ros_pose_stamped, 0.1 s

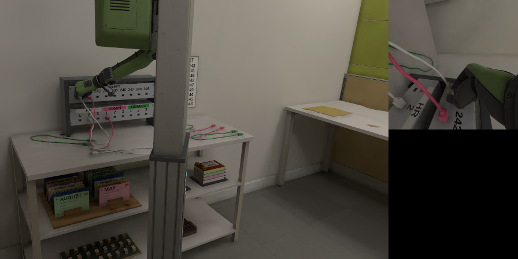R 416 -576 963, 48 -63 -61, 81 59 3, 2, tips 17 34 123, 17 59 125, 6 45 63, -10 43 56. Base. Camera -206 1075 1352, 2 -95 -30, -100 -4 7
pose: {position: {x: 0.4163, y: -0.5764, z: 0.9634}, orientation: {x: 0.411, y: 0.799, z: -0.187, w: 0.398}}
gripper: {position: 0.0024}
thumb: {thumb_x: 0.0173, thumb_y: 0.0343, thumb_z: 0.1233}
index: {index_x: 0.0165, index_y: 0.0588, index_z: 0.1249}
middle: {middle_x: 0.0065, middle_y: 0.0447, middle_z: 0.0628}
ring: {ring_x: -0.0101, ring_y: 0.0432, ring_z: 0.0560}
base: {forward: 0.0000, left: 0.0000, turn_left: 0.000}

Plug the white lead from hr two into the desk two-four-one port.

pose: {position: {x: 0.4171, y: -0.5761, z: 0.9620}, orientation: {x: 0.407, y: 0.803, z: -0.186, w: 0.393}}
gripper: {position: 0.0030}
thumb: {thumb_x: 0.0173, thumb_y: 0.0333, thumb_z: 0.1233}
index: {index_x: 0.0155, index_y: 0.0608, index_z: 0.1249}
middle: {middle_x: 0.0064, middle_y: 0.0442, middle_z: 0.0631}
ring: {ring_x: -0.0101, ring_y: 0.0429, ring_z: 0.0559}
base: {forward: 0.0001, left: 0.0000, turn_left: 0.000}
